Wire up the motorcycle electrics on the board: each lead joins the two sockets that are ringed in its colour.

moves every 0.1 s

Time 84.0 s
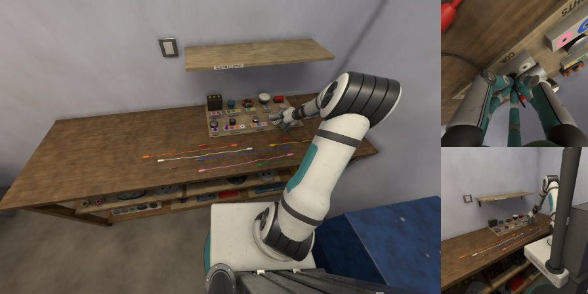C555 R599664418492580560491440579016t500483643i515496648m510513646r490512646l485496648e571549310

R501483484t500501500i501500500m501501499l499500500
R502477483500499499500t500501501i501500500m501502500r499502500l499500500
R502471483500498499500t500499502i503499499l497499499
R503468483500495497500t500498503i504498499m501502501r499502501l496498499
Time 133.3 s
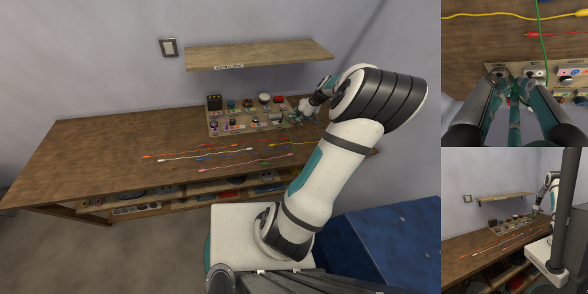C555 R610646406501594534437474573007t500487645i511497649m506509646r494509646l489497648e569543302

R466497518507516507500
R466498518506516508500
R465498519506516509500
R463499520506515509500
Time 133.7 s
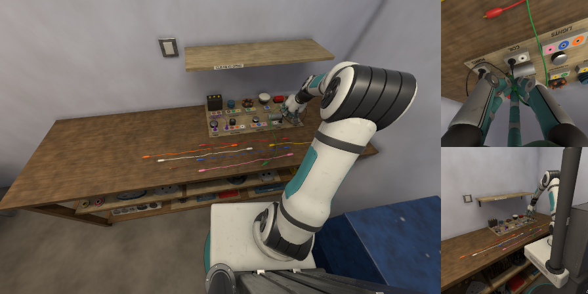C555 R597645413500591541457463582007t500487645i511497649m506509646r494509646l489497648e564542303

R460502521506515510500
R457504523506515510500
R456506524505513510500
R455507525505511510500
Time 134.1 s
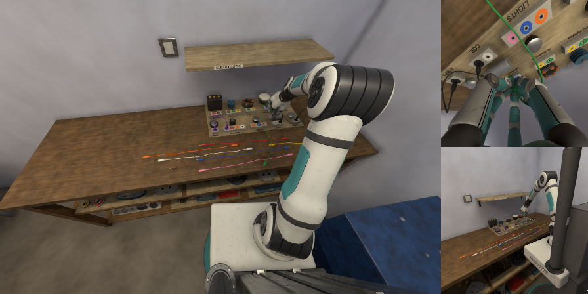C555 R579647423497587549482452586007t500487645i511497649m506509646r494509646l489497648e559543307

R455508525504508508500
R455508525503504506500
R458510527
R463512529
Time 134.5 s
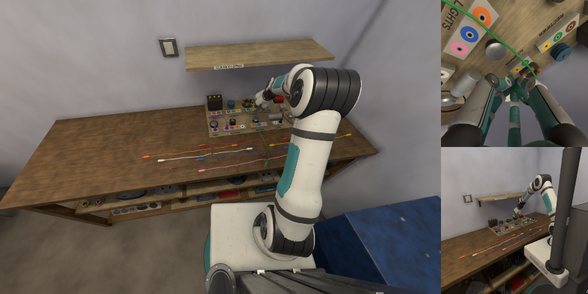C555 R557651436493585553496447585006t500487645i511497649m506509646r494509646l489497648e553548314

R474514529
R485515527
R494514522
R499511517
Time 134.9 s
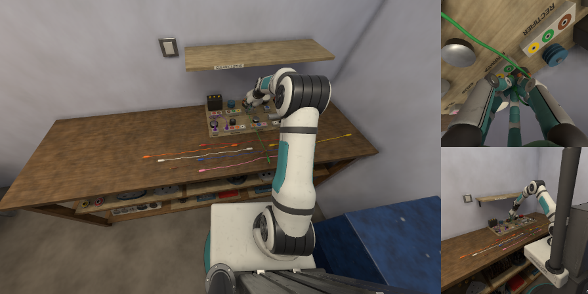C555 R549658447493585553496447585006t500487645i511497649m506509646r494509646l489497648e550557324

R501505509
R501501503
hold
hold
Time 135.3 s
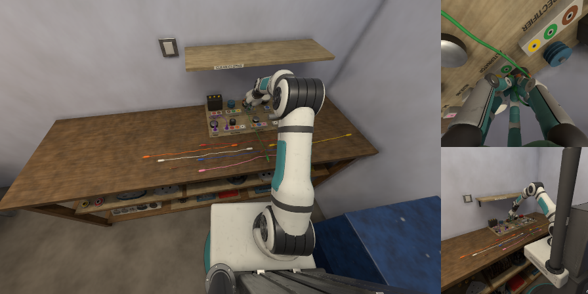C555 R549660450493584553496447584006t500487645i511497649m506509646r494509646l489497648e550559326

hold
hold
R502498499
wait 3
R501502499499501499500t500513492i472509479m487481484r513482484l528508480
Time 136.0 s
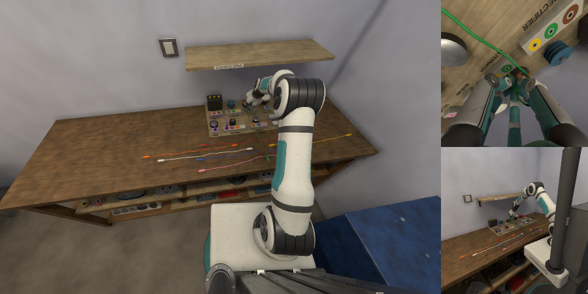C555 R549660450493584553496447584006t500487645i511497649m506509646r494509646l489497648e550559326

R502504500498501498500t500514491i470509478m486480483r514481483l529509479
R501505500r514480483
R501504499t500514491l529509478
R500504499
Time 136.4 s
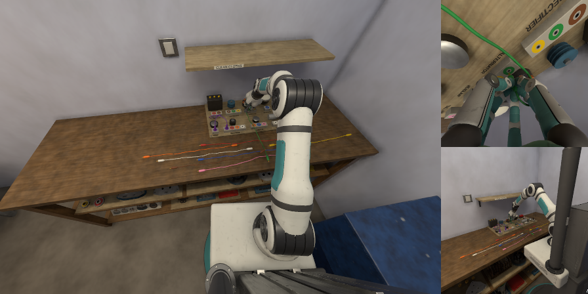C555 R550662450495586552495448585006t500487645i511497649m506508646r494508646l489497648e550561327

R501504499
R500504499
R501504498
R501505499
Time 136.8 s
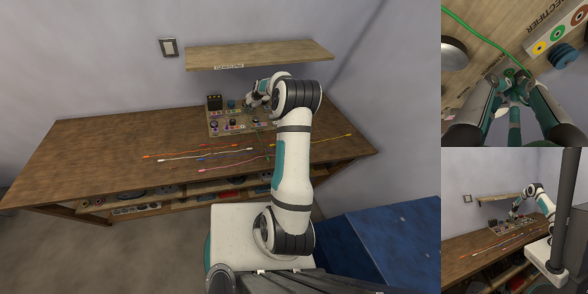C555 R550663451495585552495448585006t500488644i511497649m506508646r494509646l489497648e550561328

R501506499
hold
hold
R501503498
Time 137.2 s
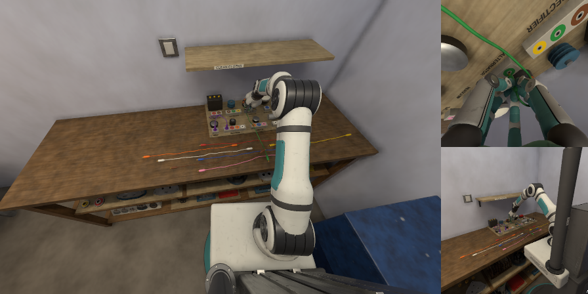C555 R550663451495585552495448585006t500488644i511497649m506509646r494509646l489498648e550561329

R500501498
R499499498
R499499497
R499500497
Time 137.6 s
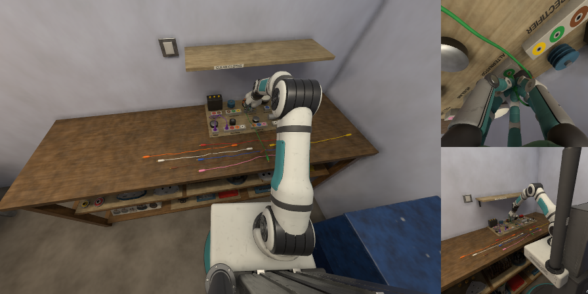C555 R549663450495585552495448585006t500488644i511497649m506508646r495509646l489497648e550561328

R500501498
R500503499
R500505499
hold
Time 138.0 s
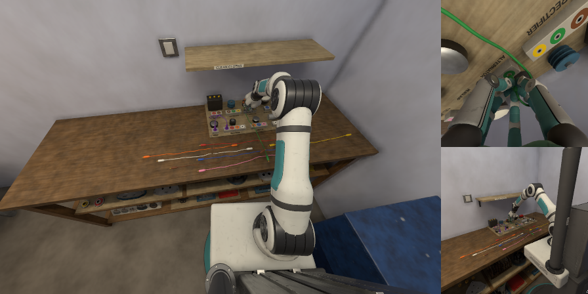C555 R549664450495585552495448585006t500488644i511497649m506508646r494509646l489497648e550561328

R501503499
hold
hold
R501504500t500517489i466510473m483477478r516477479l533510474
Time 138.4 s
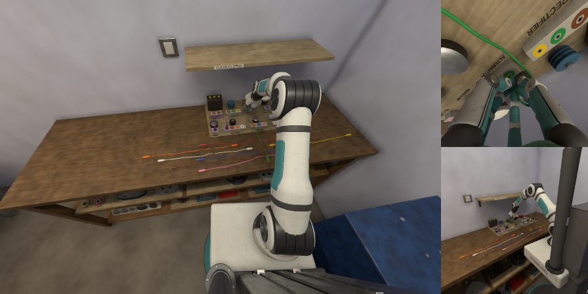C555 R549664450495585552495448585006t500488644i511497649m506508646r494509646l489497648e550561328

R501506501t500522484i460513463m479471469r520471470l540512464
R501508501t500523483i459513461m479470467r521470468l541512462
R501509501
R501509501
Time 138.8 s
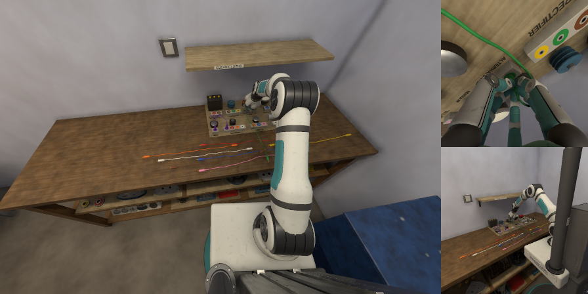C555 R549666451495585552495448585005t500488644i510498648m506509646r495509646l490498648e550562330

R501508502
R500510502i459512461
R500512503
hold
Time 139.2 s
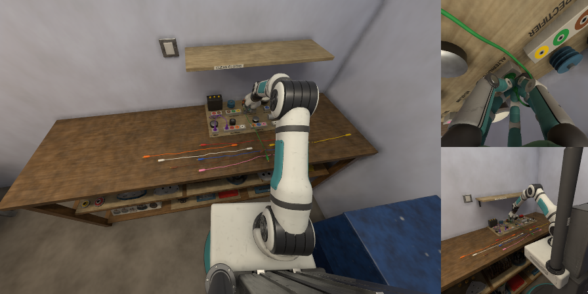C555 R549666452495585552496448585005t500489643i510498648m506509646r495509646l490498648e550563331

hold
R501508502
R501505501
R501502500
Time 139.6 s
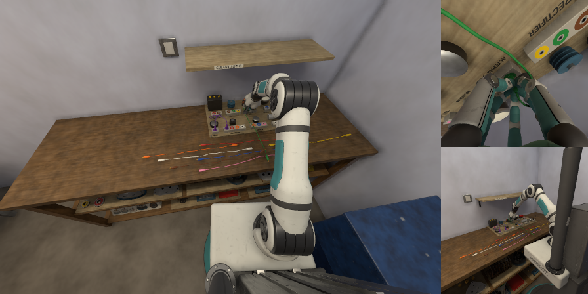C555 R549665451495586552495448585005t500489643i510498648m506509646r495509646l490498648e550562330

R501500499
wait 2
R501501500t500520487i462511466m481473472r519473472l537510467
R501502500t500509494i478506482m489485486r510485486l521505483
R501503500t500497501i500499495m501501498r499501498l500499496
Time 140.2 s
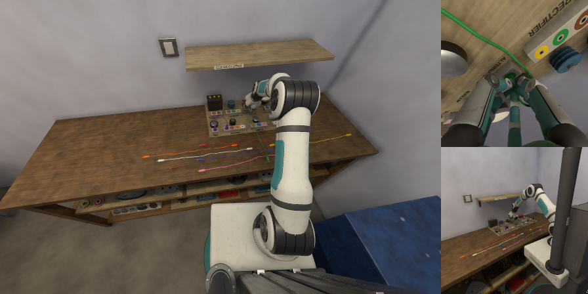C555 R549665451495586552495448585006t500488644i510498648m506509646r495509646l490498648e550562329

Rt500492503i508496498m506507501r494507501l492496499
R501501499t500492504i509496499m506508502r493508502l491496500
R501499499t500492503i509496500m506508502r493507502l491496500
R501493494t500497501i505498501m505506501r497503501l496498500
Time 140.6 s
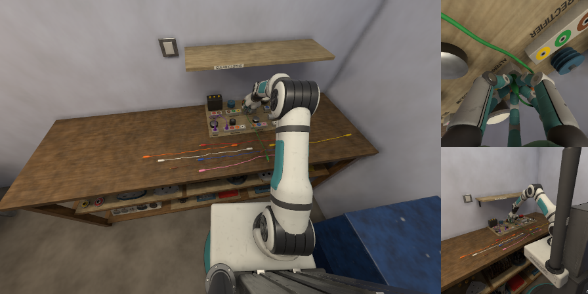C555 R549666450495586551495448586022t500480647i518494646m511514646r488516646l482494646e550562329

R501489488t500500499m504505501r500500501l499500500
R501486483i500500501r501499500l501500500
R501486479t500501500i498500501
R502483473i498501500m500500501l501500500
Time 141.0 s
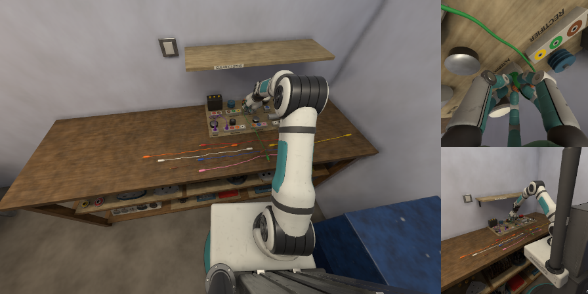C555 R550662445495585552496448585026t500480646i520493647m514519647r488516647l481494646e550556323

R503479467m498498500
R503474459m497497500
R503472454
R503471452
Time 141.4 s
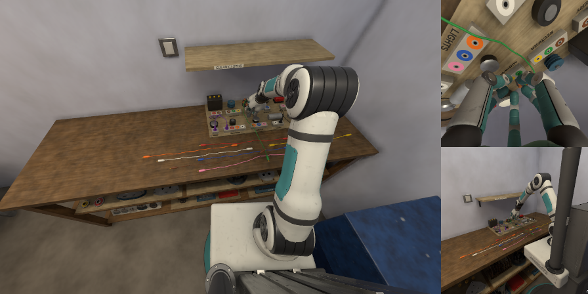C555 R550653430495585552496448585025t500480647i519494647m512517647r488516647l481494646e550543308

R504473451499500500500
R506479450496500500500
R508486448493499499500
R511495447490498499500
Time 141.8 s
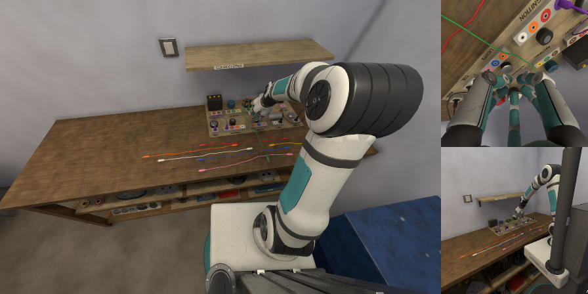C555 R553642406495587548495451587024t500480647i519494647m512516647r488516647l481494646e550534289

R514502447488497498500
R515506447486497498500
R515508447484497498500
R515508448484497498500
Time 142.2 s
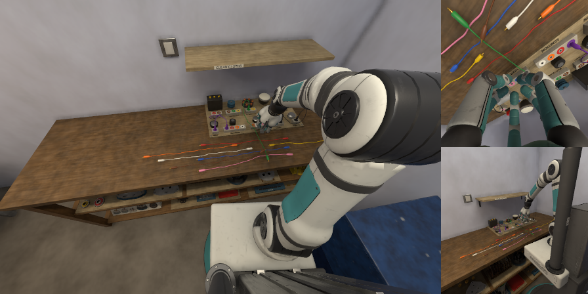C555 R559644383496595531490469594024t500480647i519494647m512516647r488516647l481494646e550531278

R515509448484497498500
R514513450484497498500
R513519454486497498500
R510526468489498498500
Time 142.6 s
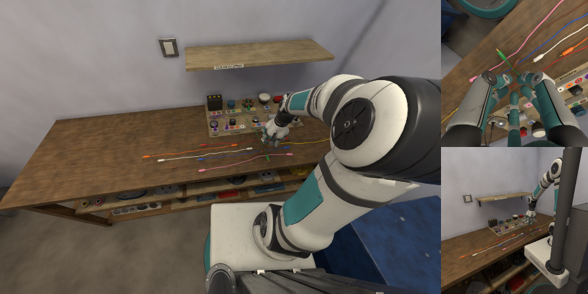C555 R565650362498599510485490598024t500480647i519494647m512516647r488516647l481494646e550530273

R505530483492499498500
R502529493
R501523498498500500500
R501513499
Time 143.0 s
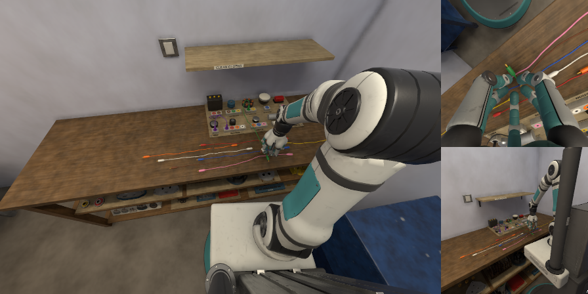C555 R566662357499600503484497599024t500480647i519494647m511516647r488516647l481494646e552531281

hold
hold
hold
Rt500488499i502499500m502502499r499502500l498499500
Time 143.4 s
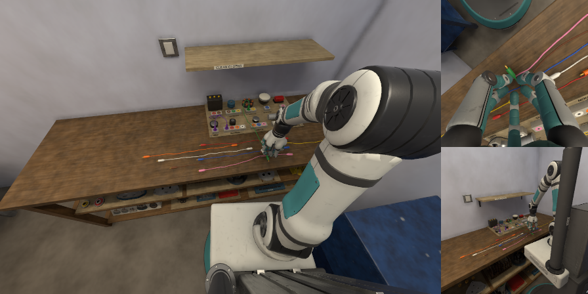C555 R566663357499600502484498599024t500480647i519494647m511516647r488516647l481494646e552532282

hold
Rt500486500
Rt500491500m501501500
hold
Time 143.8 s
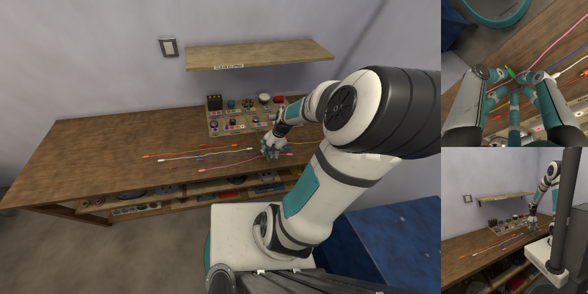C555 R566663357499600502484497599036t500466646i521493647m513518646r487518647l479493646e552532282

Rt500498500
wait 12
Ri497501500l503502500
hold
Ri497501500
